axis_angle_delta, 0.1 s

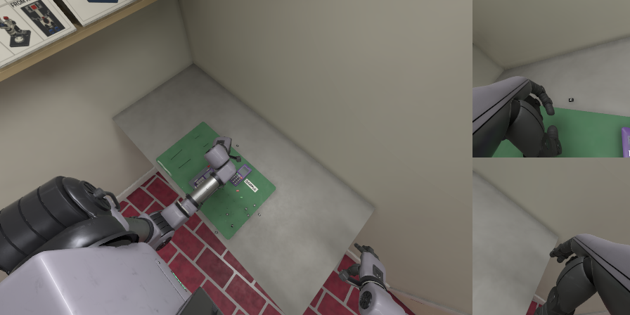R 428 -319 131, 0 0 -100, 100 0 0, 96, tips 15 -12 123, 26 105 124, 5 106 125, -16 106 122, -40 102 103. L 434 328 68, 5 -4 -100, -75 -66 -1, 7, tips 15 -31 109, 22 -62 110, 5 -44 74, -11 -40 66, -27 -38 59. Base. Head 45 68. Camera 201 40 889, 27 27 -92, 70 -71 0

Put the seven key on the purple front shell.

right position: 0.0 0.0 0.0; rotation: 0.84 0.52 0.16 0.1; thumb: 0.0 0.0 0.0; index: 0.0 0.0 0.0; middle: 0.0 0.0 0.0; ring: 0.0 0.0 0.0
left position: 2.5 0.4 -0.4; rotation: 0.02 0.02 1.00 18.0; gripper: 0.7; thumb: 0.0 0.0 0.0; index: -0.1 0.1 0.0; middle: 0.0 0.0 0.0; ring: 0.0 0.0 0.0; little: 0.0 0.0 0.0
base: 0.0 0.0 0.0
